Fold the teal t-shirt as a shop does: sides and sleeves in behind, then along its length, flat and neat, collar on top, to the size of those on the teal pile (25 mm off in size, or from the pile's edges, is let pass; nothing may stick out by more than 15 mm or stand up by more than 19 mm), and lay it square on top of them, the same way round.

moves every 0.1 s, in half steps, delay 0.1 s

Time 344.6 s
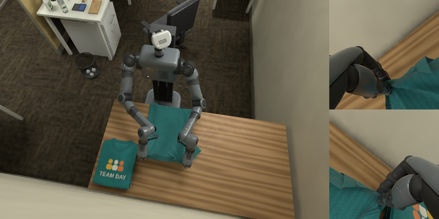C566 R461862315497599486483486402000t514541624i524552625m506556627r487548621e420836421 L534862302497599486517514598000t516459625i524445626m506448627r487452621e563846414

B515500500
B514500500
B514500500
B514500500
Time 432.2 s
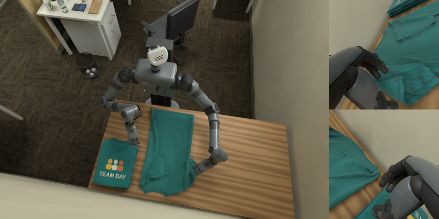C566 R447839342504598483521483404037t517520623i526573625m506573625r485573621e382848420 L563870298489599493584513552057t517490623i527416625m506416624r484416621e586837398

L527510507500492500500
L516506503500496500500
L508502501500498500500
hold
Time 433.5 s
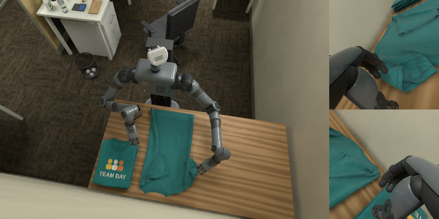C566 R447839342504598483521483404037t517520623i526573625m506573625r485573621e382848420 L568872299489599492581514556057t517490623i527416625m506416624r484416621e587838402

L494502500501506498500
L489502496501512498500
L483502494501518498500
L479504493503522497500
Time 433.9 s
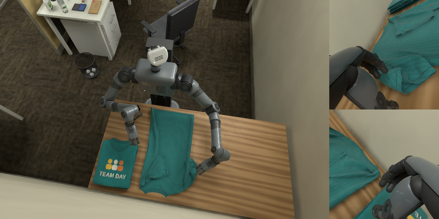C566 R447839342504598483521483404037t517520623i526573625m506573625r485573621e382848420 L566872299489599493585513551057t517490623i527416625m506416624r484416621e587838400

L477504492504524495500
L475504491501524496500
L475504493501524496500
L477504494502524494500
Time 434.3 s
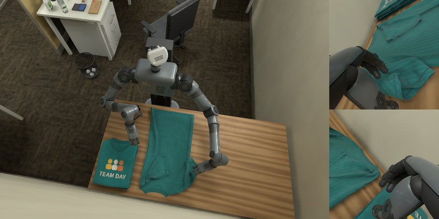C566 R447839342504598483521483404037t517520623i526573625m506573625r485573621e382848420 L561873297491599496593510536057t517490623i527416625m506416624r484416621e583836393

L477504492502526494500
L477504492501526496500
L475504491499524496500
L479504493499522496500
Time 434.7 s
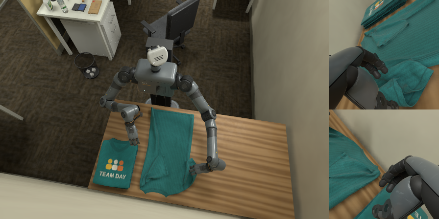C566 R447839342504598483521483404037t517520623i526573625m506573625r485573621e382848420 L556874296494600499598506517057t517490623i527416625m506416624r484416621e578833385

L482502496501520496500
L487500495501514498500
L492500497499508497500
hold
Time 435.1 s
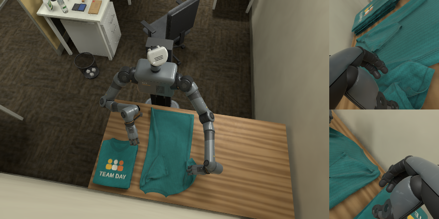C566 R447839342504598483521483404037t517520623i526573625m506573625r485573621e382848420 L553875295496600500600504504057t517490623i527416625m506416624r484416621e573830380

L500500500500500500500
L500500500
hold
Lt500496500i500503500m500502500r500503500
L498502499t500494500i500505500m500508500r500505500
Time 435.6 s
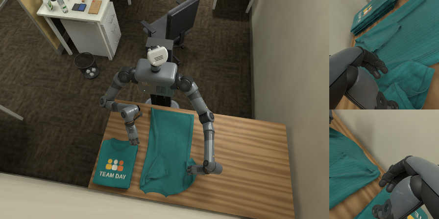C566 R447839342504598483521483404037t517520623i526573625m506573625r485573621e382848420 L553875295497600500600503504057t517490623i527416625m506416624r484416621e573830379

L496504499i500505500m500505500r500505500
L494506498t500495500i500505500m500505500r500505500
L492510499501500503500t500496500i500505500m500504500r500505500
L492514499t500496500i500504500
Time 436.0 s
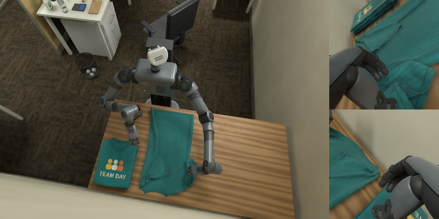C566 R447839342504598483521483404037t517520623i526573625m506573625r485573621e382848420 L552876294496600500600504504046t517484623i526422625m506422624r485422621e572830379

L492514497499500502500t500499500i500501500m500501500
L494514498t501490499i500506499m500503500
L496516499t500499500i500501500m500500501
L497518501t500492499i500505500m500503500
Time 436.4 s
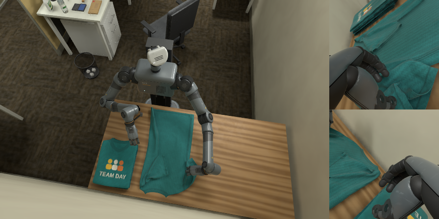C566 R447839342504598483521483404037t517520623i526573625m506573625r485573621e382848420 L550879294495600500600505504037t517480623i526426624m506426624r485425621e571831379

L497516501t499503501i500498501m500499500
L499516502i500498500
L500514500m500499500
L500510500t500502500
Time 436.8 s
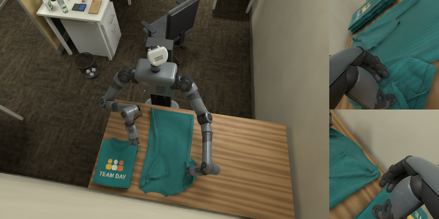C566 R447839342504598483521483404037t517520623i526573625m506573625r485573621e382848420 L550883294495600500600505504035t517478624i526427625m506426625r485425621e570832379

L500506500
hold
hold
hold
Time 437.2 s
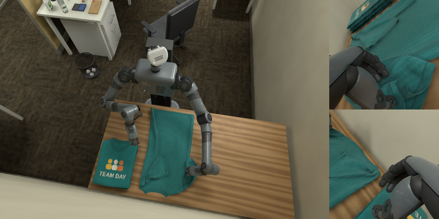C566 R447839342504598483521483404037t517520623i526573625m506573625r485573621e382848420 L550884294495600500600505504037t517480624i526426625m506426625r485425621e569832378

Lt500495500i500504500m500505500r501506500
hold
Lt500495500i500504500m500505500r501506500
Lt500495500i500504500m500505500r501506500
Lt500496500i500504500m500505500r501506500
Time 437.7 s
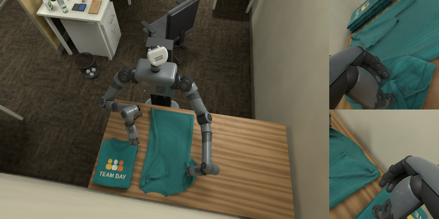C566 R447839342504598483521483404037t517520623i526573625m506573625r485573621e382848420 L550884294495600500600505504027t517475624i526431625m506432625r486432621e569832378

Lt500496500i500504500m500505500r501506500
Lt500496500i500505500m500505500r501506500
Lt500495500i500505500m500505500r501506500
Lt500495500i500505500m500505500r501506499
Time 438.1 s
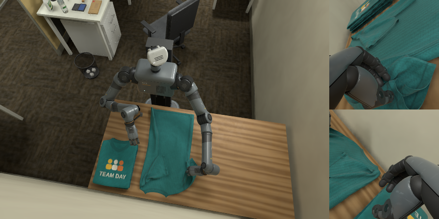C566 R447839342504598483521483404037t517520623i526573625m506573625r485573621e382848420 L550884294495600500600505504016t517470624i525436625m506438625r486440622e569832378

Lt500495500i500505500m500505500r501506499
Lt500495500i500505500m500505500r501506500
Lt500495500i500505500m500505500
Lt500495500i499505500m500505500r500505500
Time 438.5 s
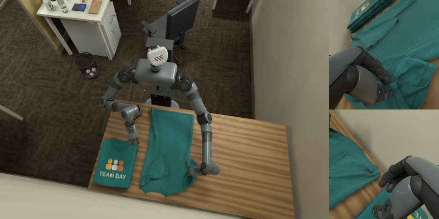C566 R447839342504598483521483404037t517520623i526573625m506573625r485573621e382848420 L550884294495600500600505504004t517464624i524442625m506444625r487447621e569832378

Lt500495500i499506500m500506500r500504500
Lt500494500i499506500m500506500
Lt500494500i499506499
Lt501492497i500506498m500503498
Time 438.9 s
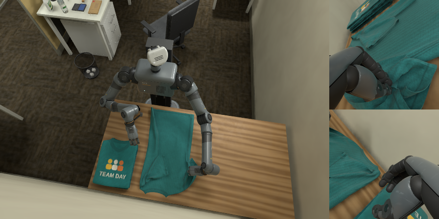C566 R447839342504598483521483404037t517520623i526573625m506573625r485573621e382848420 L550884294495600500600505504000t517459624i524448625m506450626r487452621e569832378

Lt503479491i499513495m500508496
Lt505468484i498519491m500511494
Lt506465482i498522490m500512494
hold
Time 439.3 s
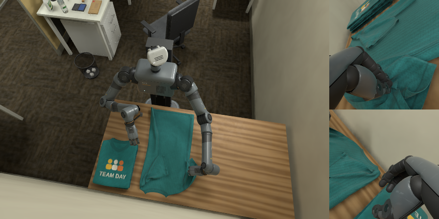C566 R447839342504598483521483404037t517520623i526573625m506573625r485573621e382848420 L550884294495600500600505504000t516456623i524449625m506451625r487452621e569832378

Lt506467483
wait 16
L500496500
L501490498
L499480497
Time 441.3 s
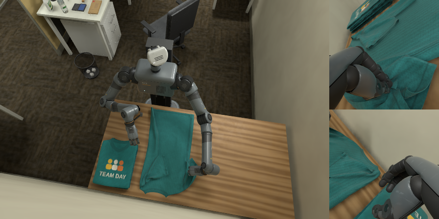C566 R447839342504598483521483404037t517520623i526573625m506573625r485573621e382848420 L550884294495600500600505504000t515455623i524450625m506451626r487452621e569832378

L495474496
L494470494
L494468494
L489468494500502500500
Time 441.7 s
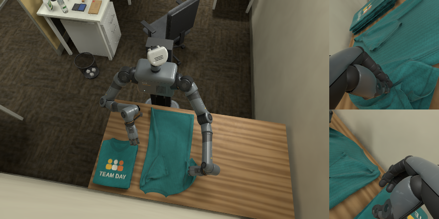C566 R447839342504598483521483404037t517520623i526573625m506573625r485573621e382848420 L549879293495600500600505504000t515455623i524450625m506451626r487452621e570831378

L487468495t502502500i500499500m500498499r500497500
L485470495
L481472493
L479474495499502502500t501495498i500503498m500501499
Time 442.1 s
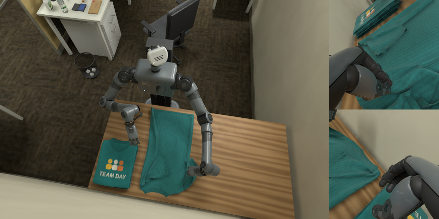C566 R447839342504598483521483404037t517520623i526573625m506573625r485573621e382848420 L547872292495600500600505503000t516458624i524448625m506449625r487450621e569829376

L480478495t501492497i500505498m500502499
L484484497500502500500t501496498i500503498m500501499
L490490499t501498499i500502499
hold
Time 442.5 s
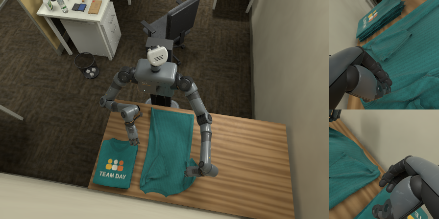C566 R447839342504598483521483404037t517520623i526573625m506573625r485573621e382848420 L543867291495600500600505502000t516457623i524447625m506449625r487449621e568828375

hold
Lt500497499
hold
Lt500498499m500500501r500499500
Lt500505500i500495501m500493501r499493501
L502502501501498498500t500519501i501486501m500485501r499483501
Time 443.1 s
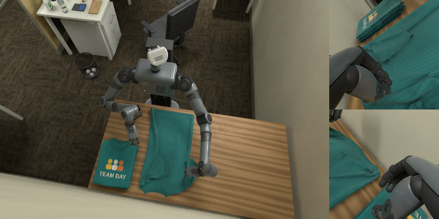C566 R447839342504598483521483404037t517520623i526573625m506573625r485573621e382848420 L542867291495600500600505502000t516458623i524447625m506449625r487448621e568828375

L504504501499496496500t500528501i502477502m500476501r498473501
L506506502500496494500i502479499m500483499r498481499
L508508503500496494500i501487499m500487499r499490498
L509510503501496492500r500497499
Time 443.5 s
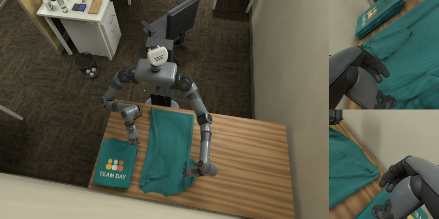C566 R447839342504598483521483404037t517520623i526573625m506573625r485573621e382848420 L543868291498600500600502504042t516484624i526424625m506426625r485423622e569828376

L509510503501494492500t501501500
L508508503501494492500t501499500i500500499m500499500r500499500
L509508505501496492500t501499500i500501500
L509510503501496492500
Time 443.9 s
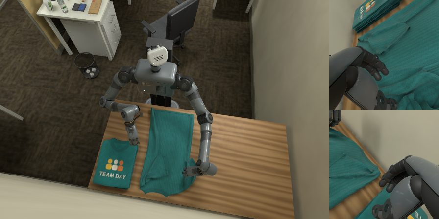C566 R447839342504598483521483404037t517520623i526573625m506573625r485573621e382848420 L545870292504600501600496508048t517485624i526421625m506421625r485421621e570829377

L509510503501494492500
L509510503501494492500
L508508503501496492500
L506506502500496494500
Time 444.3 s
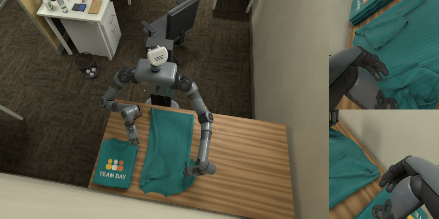C566 R447839342504598483521483404037t517520623i526573625m506573625r485573621e382848420 L548872292510599501599489512047t517485624i526422625m506421625r485421621e571830378

L504504501499496496500
L504504501501498496500
hold
L500500500500500500500
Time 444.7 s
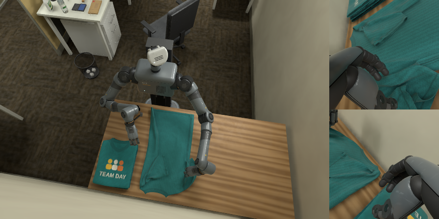C566 R447839342504598483521483404037t517520623i526573625m506573625r485573621e382848420 L549873293514599502598486514047t517485624i526422625m506421625r485421621e572830379

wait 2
L499502502
L499504504501498498500e508498503
L501508504500498494500
L502512507500498494500
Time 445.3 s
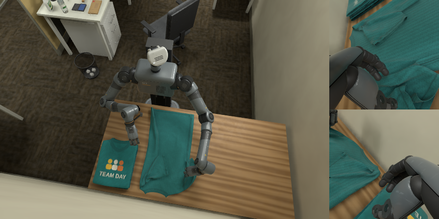C566 R447840342504598483521483404037t517520623i526573625m506573625r485573621e382848420 L549874293515599503598485515047t517485624i526422625m506421625r485421621e572830379

L503516510500496494500
L503520510500496494500
L504522508500498494500
L506524506
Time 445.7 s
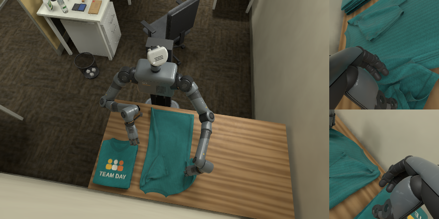C566 R447839342504598483521483404037t517520623i526573625m506573625r485573621e382848420 L549878295520598503597480517047t517485624i526422625m506421625r485421621e574832381

L507524505
L509522503
L514514503
L518506502500498500500
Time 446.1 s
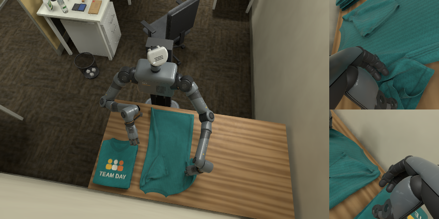C566 R447839342504598483521483404037t517520623i526573625m506573625r485573621e382848420 L551883296521598503596479517047t517485624i526422625m506421625r485421621e574833382

L523502502
L527502501500496500500
L527500501
L529500502500496500500
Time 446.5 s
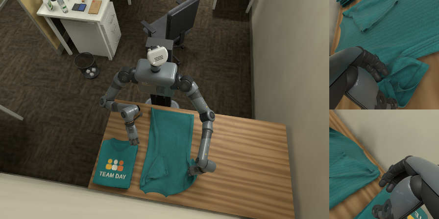C566 R447839342504598483521483404037t517520623i526573625m506573625r485573621e382848420 L557883296520598504596479519047t517485624i526422625m506421625r485421621e575833383

L528500504500496500500
L527502503500496500500
L527500503500496500500
L526500505500496500500
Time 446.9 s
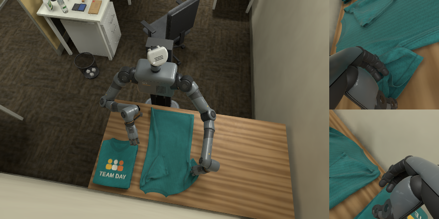C566 R447839342504598483521483404037t517520623i526573625m506573625r485573621e382848420 L562884297520598504595479522047t517485624i526422625m506421625r485421621e577832384

L526500505500496500500
L524502504500494500500
L526500505501494498500
L526500505501494498500
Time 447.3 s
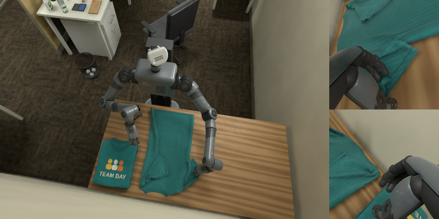C566 R447839342504598483521483404037t517520623i526573625m506573625r485573621e382848420 L568884298520598505594479526047t517485624i526422625m506421625r485421621e579832386

L526500505500494500500
L523502506500494500500
L523500506500492500500
L524498504499492502500
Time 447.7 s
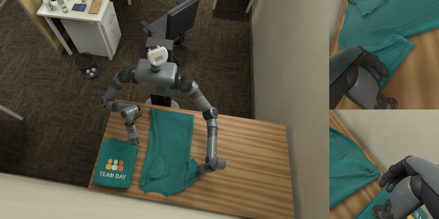C566 R447839342504598483521483404037t517520623i526573625m506573625r485573621e382848420 L573884299520598506593479530047t517485624i526422625m506421625r485421621e581832387

L524496504499492504500
L521496505499490504500
L515496505498490506500
L508496503498492506500
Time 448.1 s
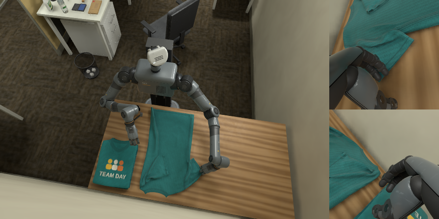C566 R447839342504598483521483404037t517520623i526573625m506573625r485573621e382848420 L578883300517598506591482537047t517485624i526422625m506421625r485421621e583831389

L502494501499492504500
L500492500499492504500
L499492502498492506500
L499492502498490506500
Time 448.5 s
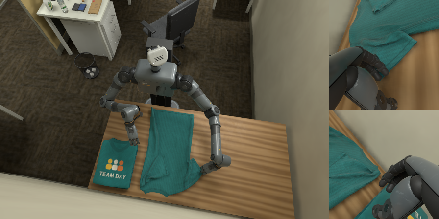C566 R447839342504598483521483404037t517520623i526573625m506573625r485573621e382848420 L578882300513599506590486542047t517485624i526422625m506421625r485421621e584832391

L499490502496490505500
L499490502496492505500
L497490503498492506500
L495490502498492506500
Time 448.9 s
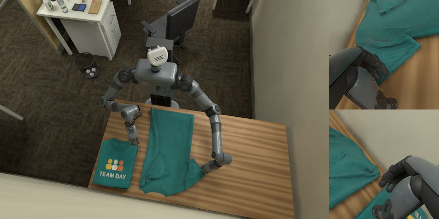C566 R447839342504598483521483404037t517520623i526573625m506573625r485573621e382848420 L578880300509600504587490548047t517485624i526422625m506421625r485421621e586833394

L495490502496492505500
L493486502495492507500
L492486504497492508500
L490486503496494505500
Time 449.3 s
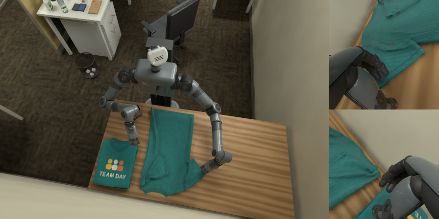C566 R447839342504598483521483404037t517520623i526573625m506573625r485573621e382848420 L576877301504600502584496554047t517485624i526422625m506421625r485421621e587834397

L490490503497494503500
L491490501499494504500
L494492500499496504500
L496498501
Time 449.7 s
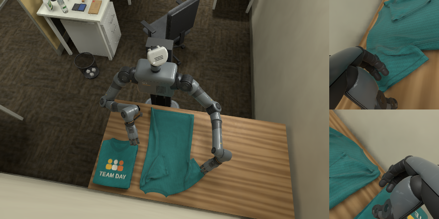C566 R447839342504598483521483404037t517520623i526573625m506573625r485573621e382848420 L574875301501600500582499557047t517485624i526422625m506421625r485421621e588835400

L497500501
hold
hold
L499500497t500503500i500497500m500498500r500498500
L496500492
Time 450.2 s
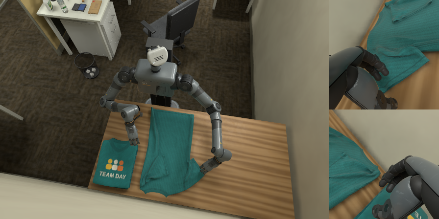C566 R447839342504598483521483404037t517520623i526573625m506573625r485573621e382848420 L574875301500600500582500558047t517485624i526422625m506421625r485421621e589835400

L492502487499498502500t500502500r500498500
L490504481
L488506479497498501500
L487510476497496501500
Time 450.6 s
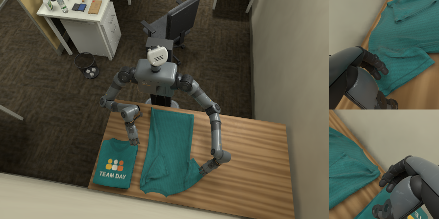C566 R447839342504598483521483404037t517520623i526573625m506573625r485573621e382848420 L572875298499600500581501559052t517487624i527419625m506419625r484419621e587835398

L488514479
L490514481
L491514484
L491516488
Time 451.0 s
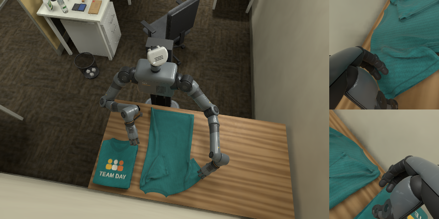C566 R447839342504598483521483404037t517520623i526573625m506573625r485573621e382848420 L570878293499600499580502560052t517487624i527419625m506419625r484419621e584836394

L493518491
L496522492
L498524495
L497522497
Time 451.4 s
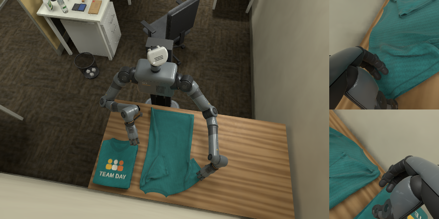C566 R447839342504598483521483404037t517520623i526573625m506573625r485573621e382848420 L569883291499600499580502560052t517487624i527419625m506419625r484419621e581836392

L498514499
L498508499
L500504500
hold
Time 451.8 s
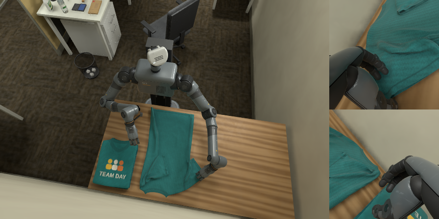C566 R447839342504598483521483404037t517520623i526573625m506573625r485573621e382848420 L568886291499600499580502560052t517487624i527419625m506419625r484419621e580837391

hold
L500500500
L500502500
L500504500
L498506499
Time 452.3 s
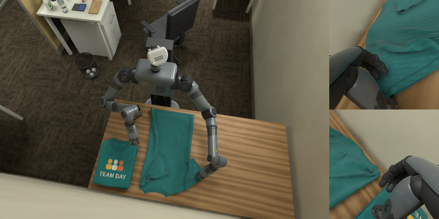C566 R447839342504598483521483404037t517520623i526573625m506573625r485573621e382848420 L569886291499600499580502560052t517487624i527419625m506419625r484419621e580837391

L498506499
L500506500
L500506500
L500506500m500499500
Li500500499
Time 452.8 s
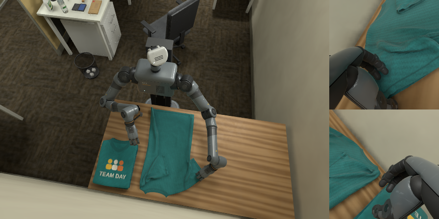C566 R447839342504598483521482404037t517520623i526573625m506573625r485573621e382848420 L568887291499600498580502560051t517487624i527419625m506420625r484419621e580838391

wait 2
L501506503
Lt500495500i500505500m500504500r500505500
Lm500505500
Lt500495500r500505500
Lt500495500i500504500m500505500r500505500
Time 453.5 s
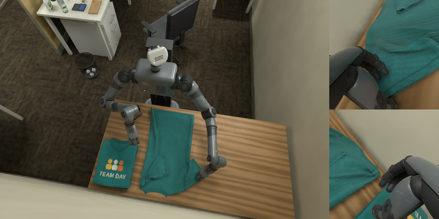C566 R447839342504598483521482404037t517520623i526573625m506573625r485573621e382848420 L568887291499600498580502560047t517486624i526422624m506422624r485422621e580838391

Li500504500m500505500r500505500
Lt500495500i500504501r500505500
L500508500t500495500i500504501m500504501r500505500
Lt500495500i500504500m500504500r500505500
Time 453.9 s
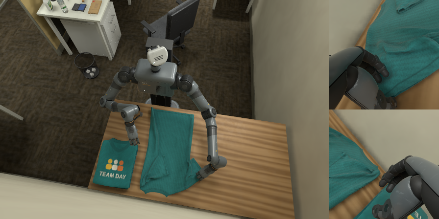C566 R447839342504598483521482404037t517520623i526573625m506573625r485573621e382848420 L568887291499600499580502560039t516483624i526426624m506427624r485428621e580838391

Lt500495500i499506500m500505500r500505500
Lt500495500i499506500m500505500r500505500
Lt500494500i499506500m500505500r500505500
Lt500494500i499506500m500505500r500505500
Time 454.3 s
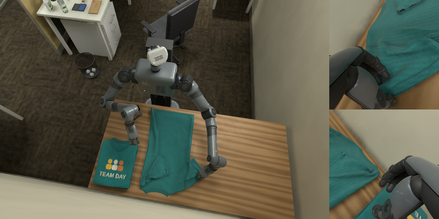C566 R447839342504598483521482404037t517520623i526573625m506573625r485573621e382848420 L568887291499600498580502560029t516478624i525432625m506432625r486434621e579838391

L501508503t500494500i499507500m500505500r500505500
Lt500494500i499507500m500505500r500505500
Lt500494500i499507500m500505500r500505500
Lt500494500i499508500m500505500r500505500
